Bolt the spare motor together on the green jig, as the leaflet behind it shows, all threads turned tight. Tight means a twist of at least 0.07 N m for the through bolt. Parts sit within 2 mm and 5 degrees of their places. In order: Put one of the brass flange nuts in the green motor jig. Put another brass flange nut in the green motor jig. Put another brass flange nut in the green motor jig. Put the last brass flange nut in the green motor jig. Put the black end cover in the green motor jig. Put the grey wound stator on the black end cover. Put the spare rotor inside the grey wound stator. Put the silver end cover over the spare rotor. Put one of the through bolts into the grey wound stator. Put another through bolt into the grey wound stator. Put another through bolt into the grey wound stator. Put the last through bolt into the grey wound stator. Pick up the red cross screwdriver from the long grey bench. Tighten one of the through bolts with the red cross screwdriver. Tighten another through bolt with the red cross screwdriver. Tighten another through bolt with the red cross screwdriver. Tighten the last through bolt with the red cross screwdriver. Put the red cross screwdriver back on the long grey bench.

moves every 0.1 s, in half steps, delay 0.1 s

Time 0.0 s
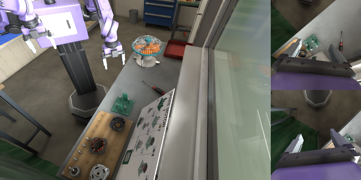C549 R374608415500600500591500541094e291545413 L469627405500600500591500541094e441534475

hold
R500494500 L500494500
R500480500e500482500 L500480500e500482500
R500462500e500464500 L500462500e500464500
R500446500e500448500 L500446500e501448502
R499440503e499444503 L501438502e499444503
R501442502e499446503 L500440500e499446503
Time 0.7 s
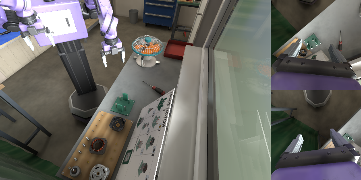C549 R374603415500600500591500541094e290540413 L469622405500600500591500541094e441529475

R500448500e500450500 L500448500e500450500
R500464500e500454496 L500466500e502456495
hold
L500496500
hold
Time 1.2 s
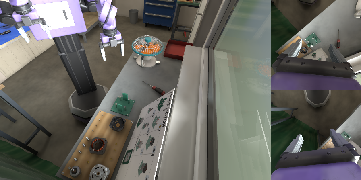C549 R374593415500600500591500541094e291529413 L469612405500600500591500541094e441519475

hold
R500498500
hold
B503500500
B512500498
B527500495
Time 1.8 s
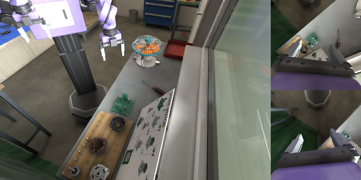C549 R374593415500600500591500541094e291529413 L469612405500600500591500541094e441519474

B543500492
B553500491
B557499490
B554499490
B545500492
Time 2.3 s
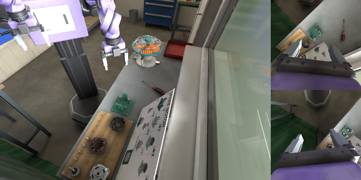C549 R381593394500600500592500538094e297529395 L476612382500600500592500538094e449519453

B531500496
B516500497
B506500503
B504500515
B508500528
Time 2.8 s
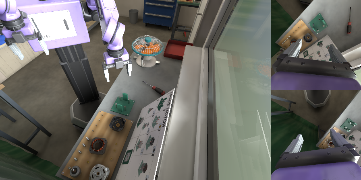C549 R385593380500600500593500537094e301529382 L479612367500600500593500537094e454519438

L504502500 B513500541
R508502493 B517501552
L507504497 B521501561
B524501568
R501498504 L501498504 B525502573
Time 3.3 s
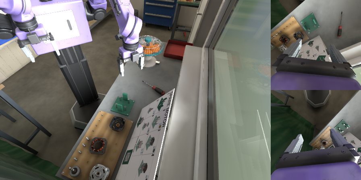C549 R402593377500600500586500551094e319529366 L497612378500600500586500551094e461519444

B526502579
B527502579
R503500501 B528502578
B527502577
B525502573
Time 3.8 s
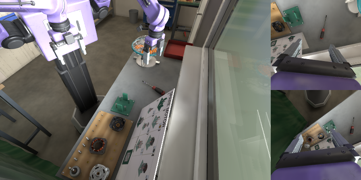C549 R433593376500600500569500573094e357529342 L525612404500600500569500573094e472518457

B522502566
B519501557
B516501547
B513501536
L497498497 B509501525
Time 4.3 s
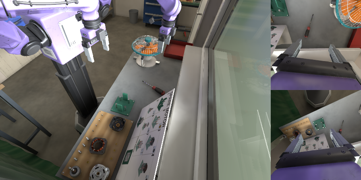C549 R459593383500600500550500586094e392529332 L542612431500600500550500587094e478518470

R497500497 B504500512
L497498497
hold
hold
hold
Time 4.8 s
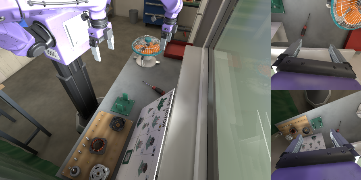C549 R464593384500600500546500589094e399529331 L544612436500600500546500589094e479519473

hold
hold
hold
hold
hold
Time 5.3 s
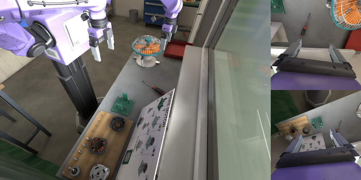C549 R464593384500600500546500589094e399529331 L544612436500600500546500589094e479519473

R503500497499500498500
R511504489498502494500
R519506478496504489500
R530508465494508483500
R538510454492510478500e490514485
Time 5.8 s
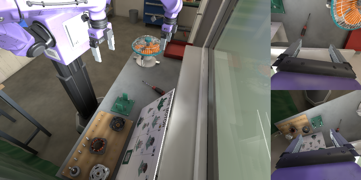C549 R465593383503600499547499588094e399529330 L544612436500600500546500589094e479519473

R549510443488512473500e488518481
R556510434485512467500e485522478
R565508424485514461500e479524478
R569506416483514455500e473528474
R570500409483514451500e470532473
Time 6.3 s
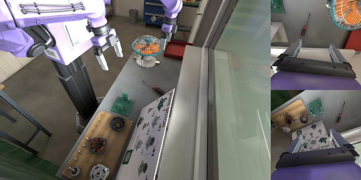C549 R474595372521597491553497585094e396533326 L544612436500600500546500589094e479519473

R571496405482512447500e467536470
R570490403483510444500
R568484408482506441500
R562478415483502438500
R555474424485498437500
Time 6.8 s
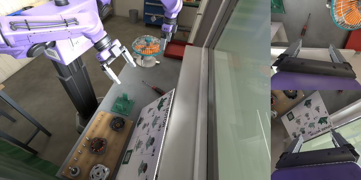C549 R492595350557579476557483581094e389541320 L544612436500600500546500589094e479519473

R545470438487492437500
R539466455489486436500e451558478
R532460477490478435500e451558482
R527456503495466436500e452558486
R519458527501454440500e450562487
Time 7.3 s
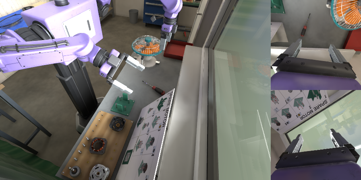C549 R501589338585546474543469585094e379553314 L544612436500600500546500589094e479519473

R507470547505444451500e456560491
R494488558509440469500e464556494
R482510560510438486500e467544498
R472534556508440503500
R461562545503442518500e477536500
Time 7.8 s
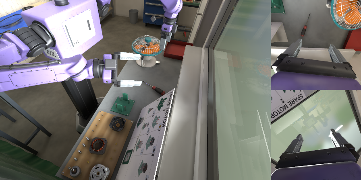C549 R503583346599510514492457590094e371565312 L544612436500600500546500589094e479518473

R451584529499448532500e479530501
R440606510495456544500e477528502
R431622492493466554500e477528502
R421634472487476563500e478526504
R414640453483484568500e482522503
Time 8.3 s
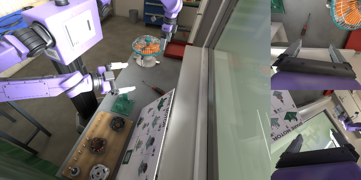C549 R492601352582532548470452583094e365572313 L544612436500600500546500589094e479519473

R407638435479492570500
R401632420476502571500
R397622409473508570500
R394610401470514567500
R395596399470518563500
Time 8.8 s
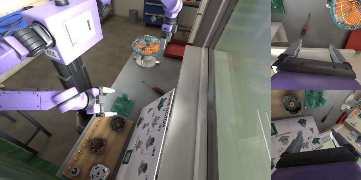C549 R472630338552574543490455589094e361577314 L544612436500600500546500589094e479519473

R398580400469522559500
R404564404469522554500
R410550410471522547500
R419536417473520540500
R428528429476518533500
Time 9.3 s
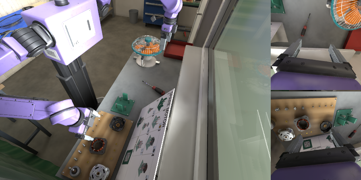C549 R451648317520596518519478596094e357580315 L544612436500600500546500589094e479519473

R439518442478516527500
R453512456483512522500
R469506469487508516500
R482504481493504509500
hold
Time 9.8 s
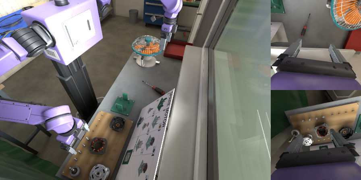C549 R438652304502600501532498595094e356582316 L544612436500600500546500589094e479519473

hold
hold
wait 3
R499486498500496500500
R502478495500490500500
R503494486500478500500
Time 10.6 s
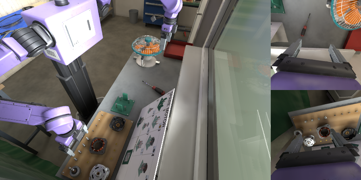C549 R437652303500600500533500595094e356582316 L544612436500600500546500589094e479519473

R507526480500468500500
R508552476500460500500
R509562473500458500460
R508564471500456500460e537482484
R509562473500456500460e541486484
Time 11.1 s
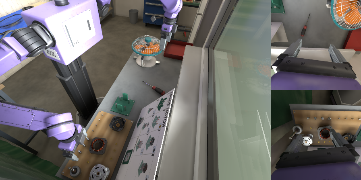C549 R439657299500600500510500600093e360579314 L544612436500600500546500589094e479519473

R509562473500456500460e543490484
R509562473499458498500
R509568473499458498500
R508572476497462499500
R506566483498472501500
